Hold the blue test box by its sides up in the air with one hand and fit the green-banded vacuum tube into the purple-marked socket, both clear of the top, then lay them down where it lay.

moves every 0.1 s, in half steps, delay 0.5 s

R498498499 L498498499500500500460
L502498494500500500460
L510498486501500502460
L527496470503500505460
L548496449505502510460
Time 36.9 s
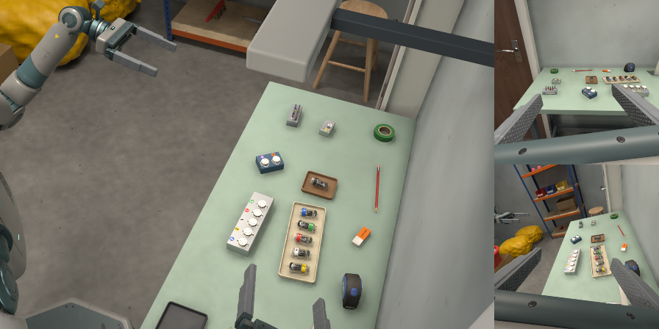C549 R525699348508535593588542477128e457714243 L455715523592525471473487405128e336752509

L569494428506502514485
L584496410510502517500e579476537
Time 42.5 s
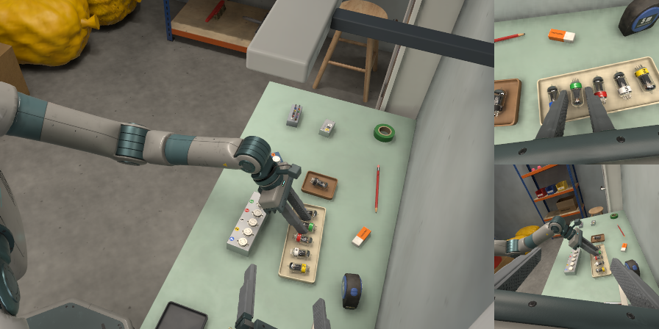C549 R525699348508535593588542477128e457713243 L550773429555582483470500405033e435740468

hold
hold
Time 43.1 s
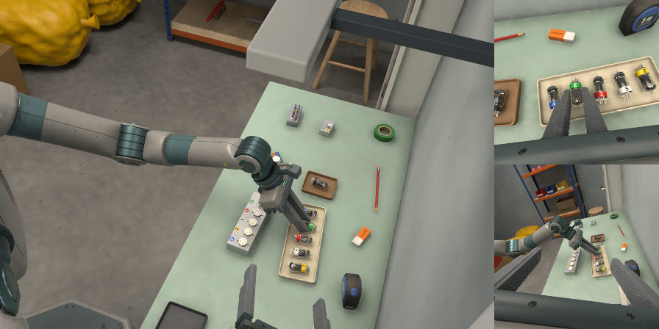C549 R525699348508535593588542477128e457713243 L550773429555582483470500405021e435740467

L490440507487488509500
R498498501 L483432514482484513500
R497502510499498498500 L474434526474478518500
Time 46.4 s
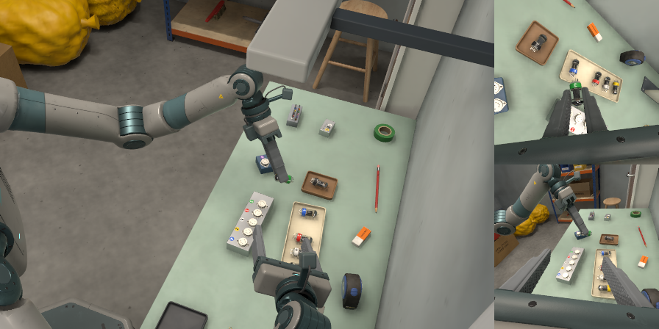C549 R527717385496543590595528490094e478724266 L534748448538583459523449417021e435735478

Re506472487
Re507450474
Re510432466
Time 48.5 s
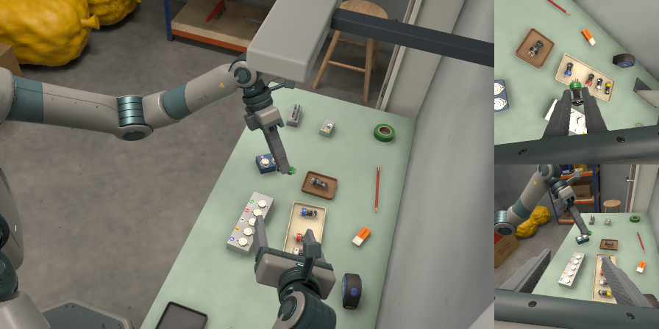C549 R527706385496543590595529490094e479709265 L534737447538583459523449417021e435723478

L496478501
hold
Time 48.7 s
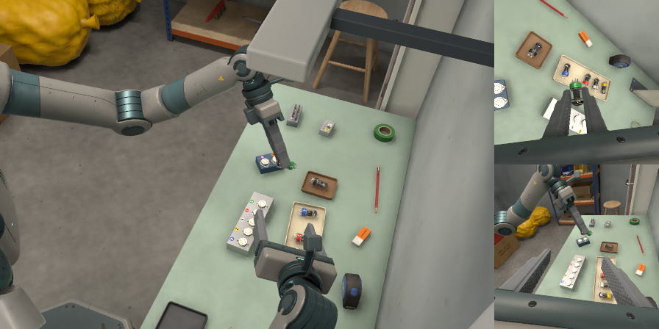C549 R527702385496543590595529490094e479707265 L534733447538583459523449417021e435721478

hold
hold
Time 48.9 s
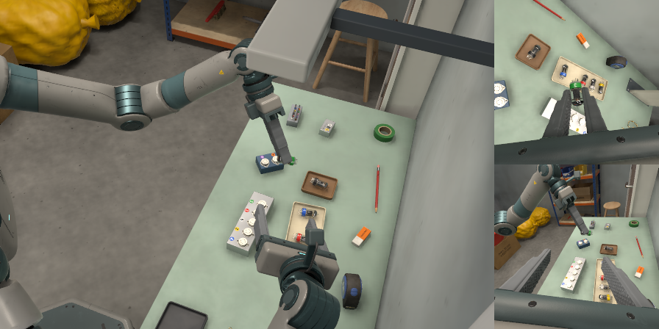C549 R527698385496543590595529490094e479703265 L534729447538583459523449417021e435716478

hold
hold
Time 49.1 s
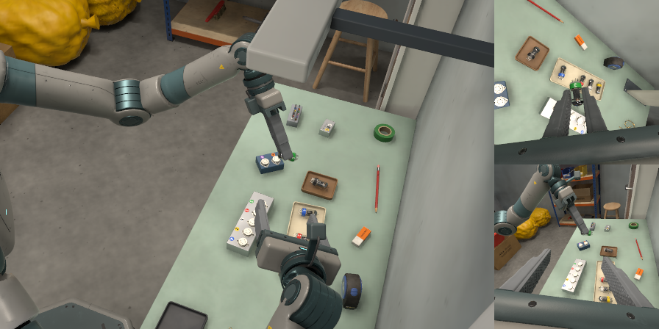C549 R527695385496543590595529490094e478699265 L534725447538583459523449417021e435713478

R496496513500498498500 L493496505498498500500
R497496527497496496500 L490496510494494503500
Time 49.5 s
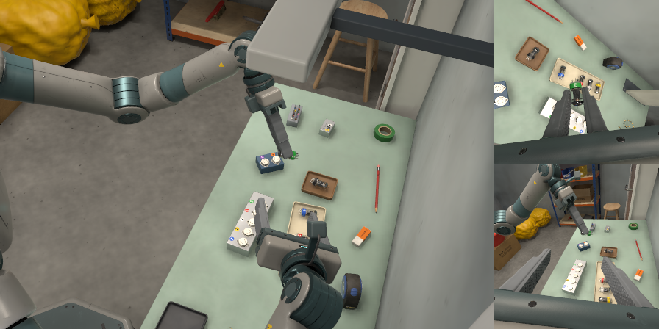C549 R527694385496543590595529490094e478697265 L534725447538583459523449417021e434711478

R501508614492484489500 L469498539473478519500e481502530
R501518630491482487500 L462498546468474522500e477502539
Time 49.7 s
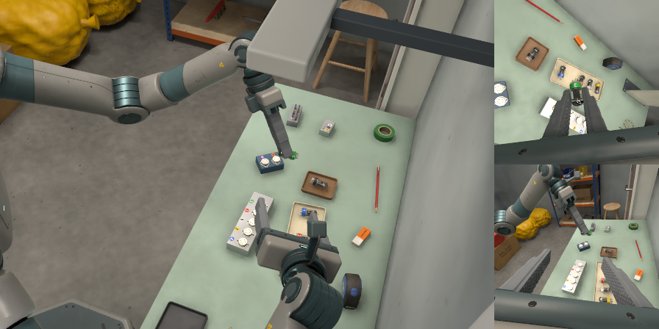C549 R527694385496543590595529490094e478697265 L534724447538583459523449417021e434711478

R502530638489482486500 L458498549466472523500e473504540
R500542640489482486500 L458498549464472523500e469506543
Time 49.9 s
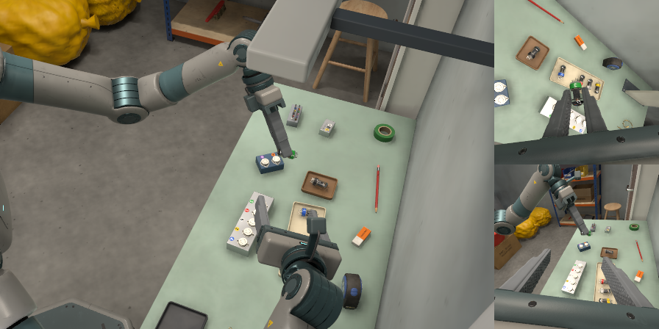C549 R527694387495544590596528491094e479698266 L533724448538583459525448419021e434711478

R502554636491482485500 L458496549464470525500e468504545
R501568632491482485500 L458496549464470525500e467504543
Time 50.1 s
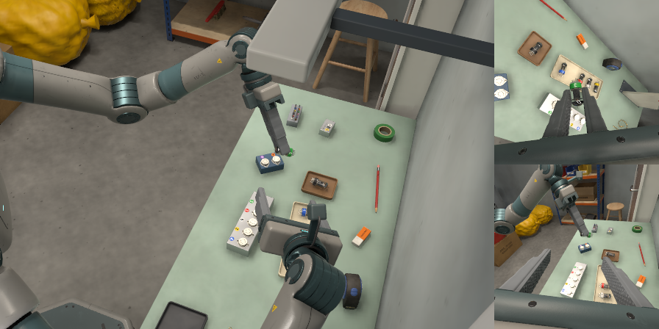C549 R527694393493545589596526495094e482699271 L531724450537582456531445423021e433712479

R502578628491484485500 L459494551466470525500e463500550
R501586622491484485500 L459494551466470525500e460502546
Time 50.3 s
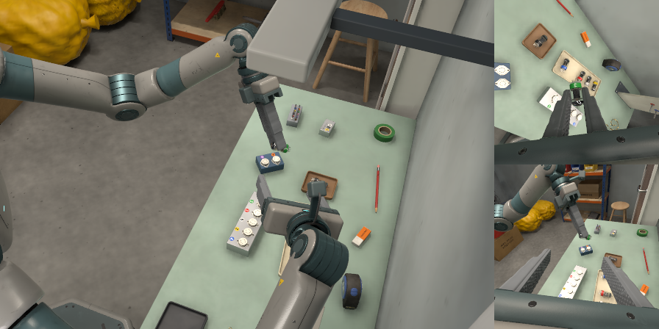C549 R528696404490547587597523499094e488700280 L529724454535580451540440430021e432712482

R500594618491486485500 L459496551466470525500
R501600612491486487500 L461494550464470523500
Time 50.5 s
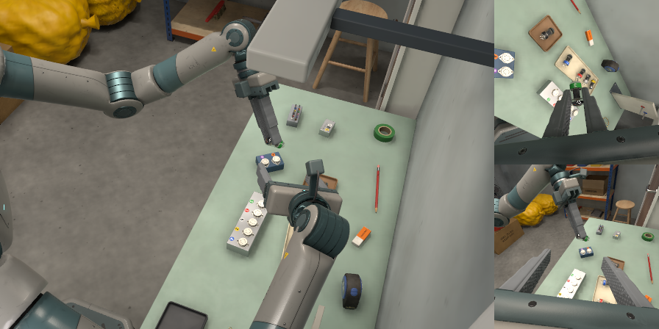C549 R528699415487550585598519503094e492701291 L526725457534577446549437440021e429713485

R502606607493486487500 L461494550464470523500
R503608601494486489500 L463494550464472523500e464510527
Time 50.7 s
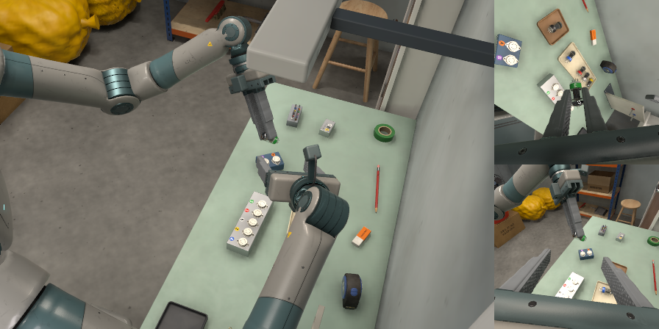C549 R528705425485553584598516508094e495703301 L523724461534574442558435451021e426714488

R502614597494488489500 L464496548466472523500e460506534
R502618593494488489500 L468496545470474522500e462504534
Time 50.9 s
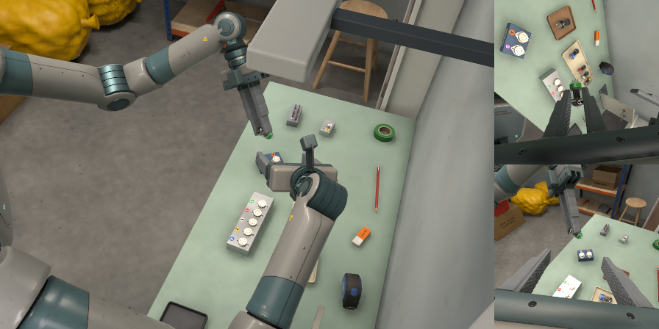C549 R529714437482556581598512514094e497705315 L519724466534570437568436465021e421714494

R501622591494490489500 L472496534477480517500
R502622585494490489500 L478496525482486512500
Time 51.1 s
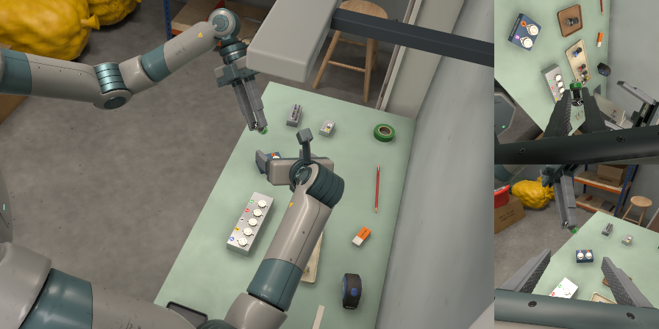C549 R529720444481558579598510516094e497706319 L517724469535567434573437474021e419715495

R503614577494490491500 L488496512489492506500
R503604567494492491500 L493496505
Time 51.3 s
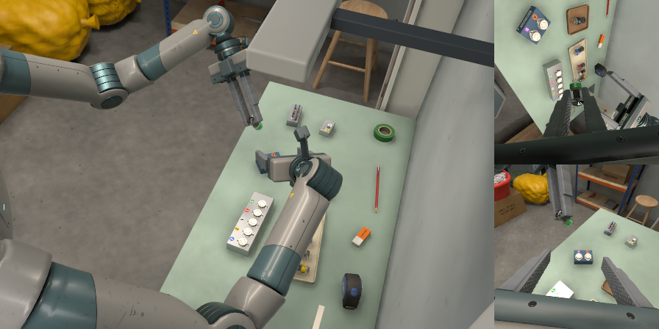C549 R529731454479560577597506522094e497708332 L513724474536561430580441489021e415717498

R502580551495494493500
R500558533
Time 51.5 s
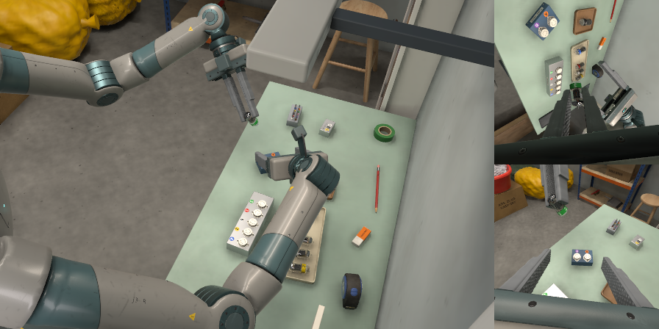C549 R530740462478562576597504525094e495709341 L511724478538558428583445499021e411718500

R501532516
hold
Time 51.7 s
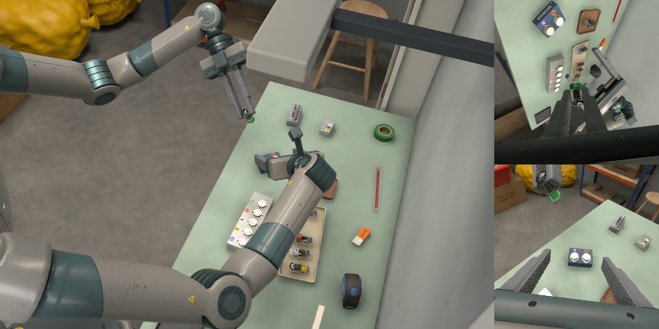C549 R530747467477563574596503527094e494709346 L510723479538556427584446503021e410718501

hold
hold
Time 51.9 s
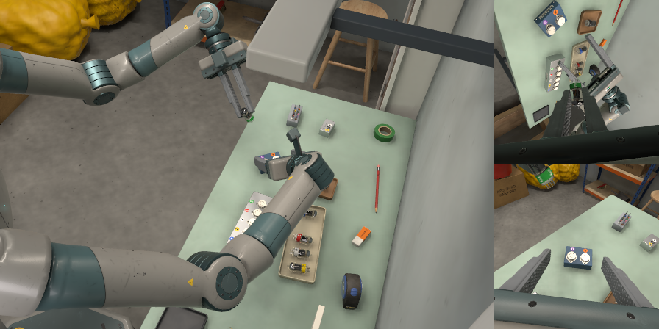C549 R530757473476565572595501530094e492708358 L510723480539556426585447504021e410718501

hold
hold
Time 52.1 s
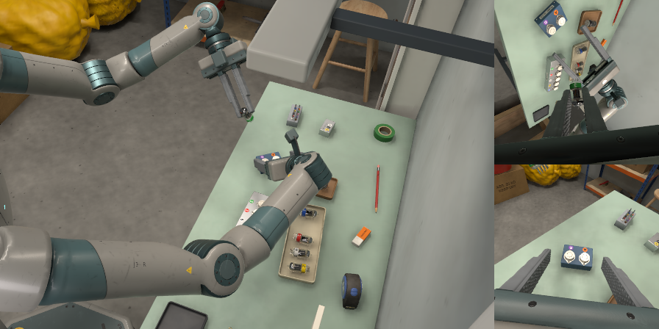C549 R530760475476566572595501531094e491708361 L510723480539556426585447504021e410718501

hold
R495496497 L499498496
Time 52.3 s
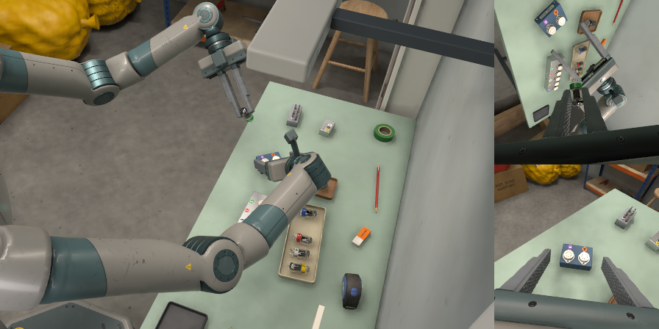C549 R530761476477566572595500531094e490707362 L509723480539556426585447504021e410718501

R495494495 L501496494
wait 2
L499498496
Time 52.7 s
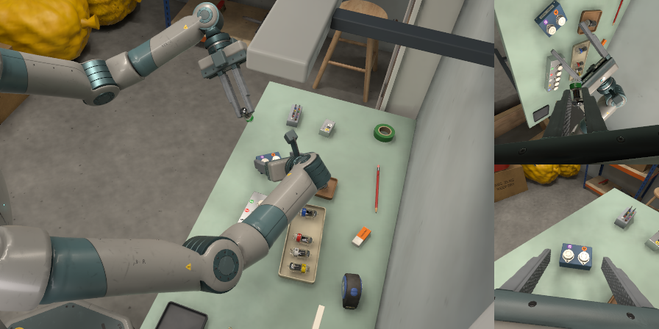C549 R530761476477566572595500531094e490707363 L509723480539556426585447504021e410718501

hold
hold
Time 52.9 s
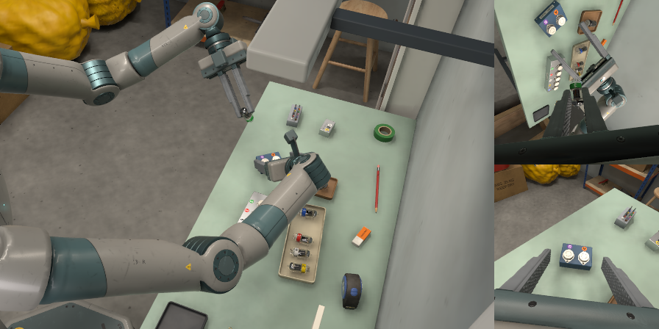C549 R530761476477566572595500531094e490708362 L510723480539556426585447504021e410718501

R498502500 L497498496
R496510503
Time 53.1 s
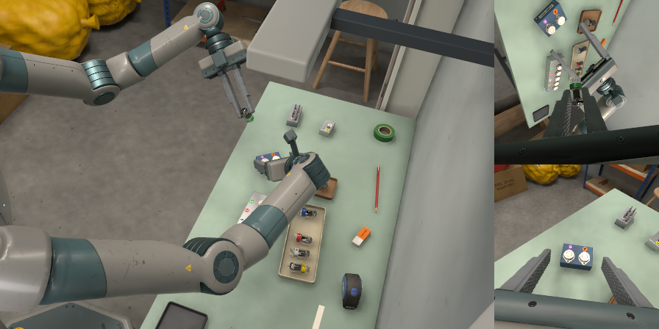C549 R530761476477566572595500531094e491708362 L510723479538556426585447504021e410718501

R496520511
R495530515
R494538520
R492540522
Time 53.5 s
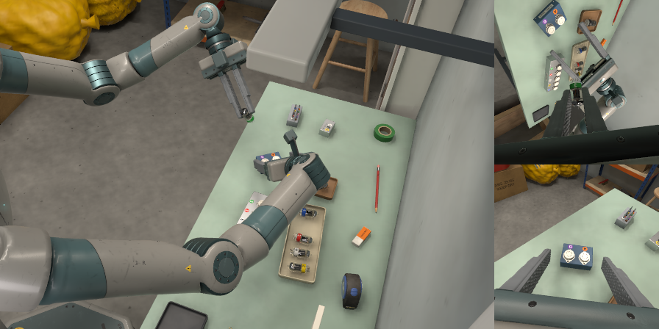C549 R530761475477566572595500531094e490708362 L510723479538556426585447504021e410718501

R493538518
R493532516
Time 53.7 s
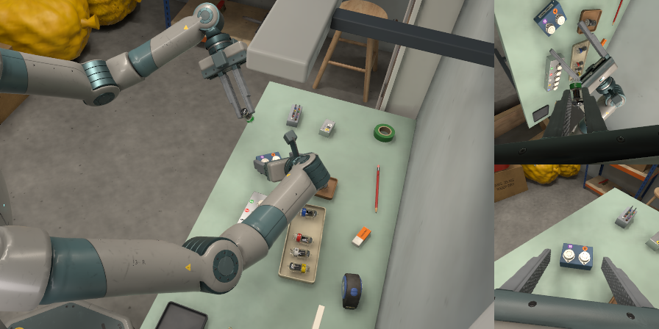C549 R530762476477566572595500530094e490708362 L510723479539556426585447504021e410718501

R494522509
R495514505
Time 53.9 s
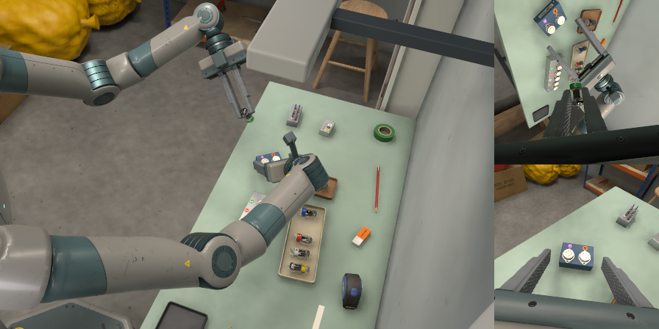C549 R530765477477566572595500531094e489708365 L510723479539556426585447504021e410718501

hold
hold
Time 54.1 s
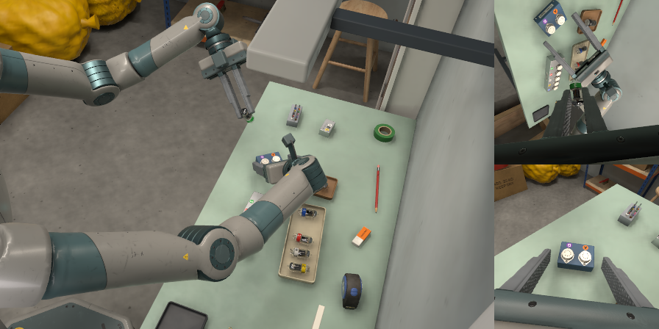C549 R529768479477566572595500531094e488707368 L510723479539556426585447504021e410718501

hold
hold
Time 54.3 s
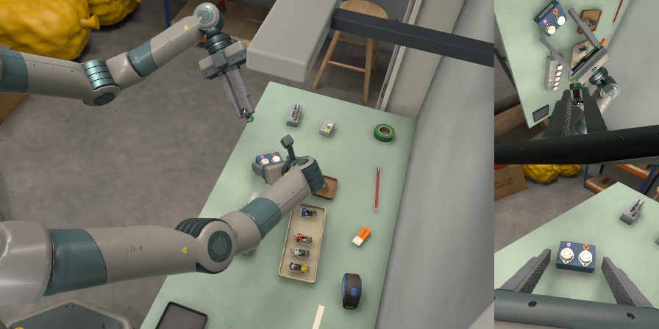C549 R529771481477566572595500531094e487706372 L510723479539556426585447504021e410718501

hold
hold
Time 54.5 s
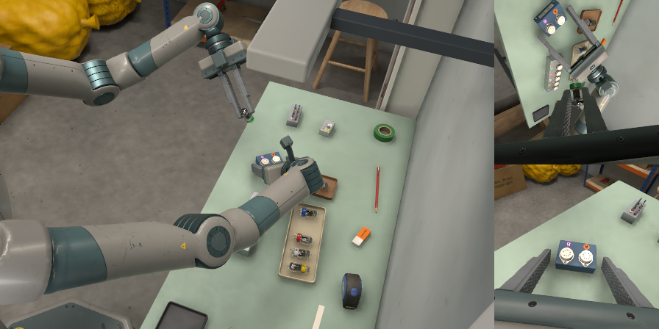C549 R529772482477566572595500531094e486706375 L510723479539556426585447504021e410718501

R495496495
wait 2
R495496495
hold
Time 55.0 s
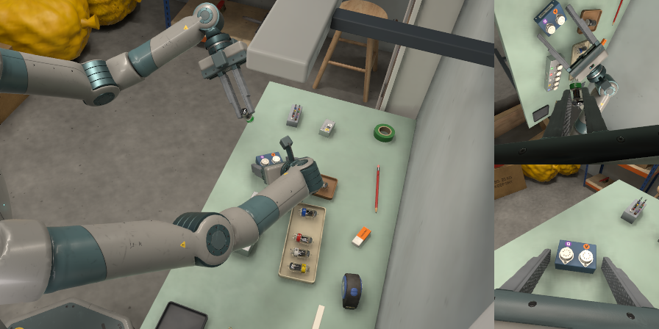C549 R529773482477566572595500531094e486706375 L510723479539556426585447504021e410718501

hold
hold
R497496494502500500460
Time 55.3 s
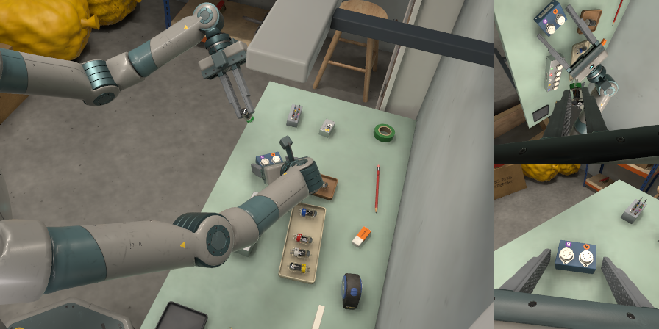C549 R529773482477566572595500531094e486706374 L510723479539556426585447504021e410718501

R497496496502500500460
R497496496502500500460
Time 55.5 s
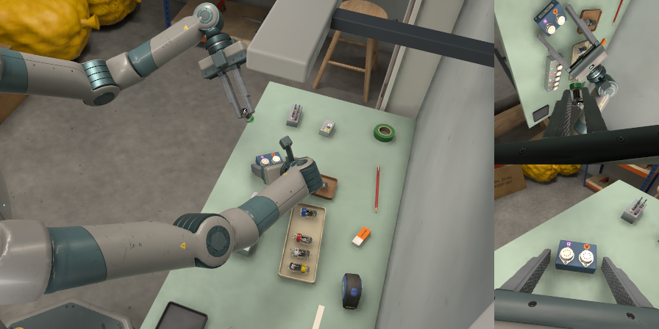C549 R529773482477566572595500531094e486706374 L510723479539556426585447504021e410718501

R495496497500500500490
R495496497500500500490
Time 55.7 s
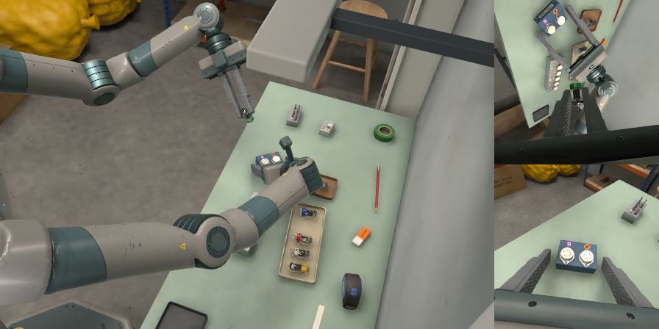C549 R529773482477566572595500531094e486706374 L510723479539556426585447504021e410718501

R495496497500500500490
hold
